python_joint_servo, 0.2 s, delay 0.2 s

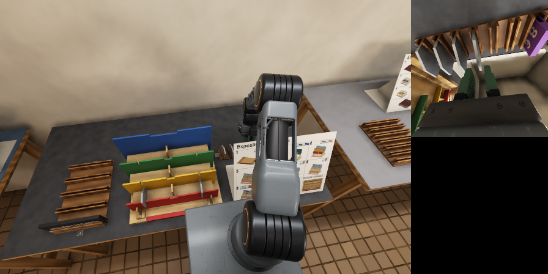R joints 16 56 89 -6 55 -11, 478 -138 107, -35 1 -94, -1 -100 0, 22. Torso joints 590. Base. Camera 12 154 848, 57 -10 -81, -17 -99 0
arm.servo_j([0.280, 0.982, 1.547, -0.109, 0.957, -0.195])
arm.gripper.move(0.022)
torso.move(0.590)
base.move(0.000, 0.000, 0.000)

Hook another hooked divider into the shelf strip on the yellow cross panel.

arm.servo_j([0.279, 0.988, 1.546, -0.110, 0.949, -0.193])
